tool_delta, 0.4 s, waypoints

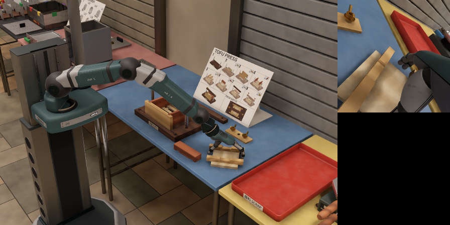R 249 1127 1533, 3 100 2, 98 -2 -21, 96, tips 15 -27 115, 21 121 115, 4 121 116. Base. Camera 1965, 0 51 86, 100 1 0

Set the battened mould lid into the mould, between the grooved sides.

R500500508500500500500t500500500i500500500m500500500 B500500501
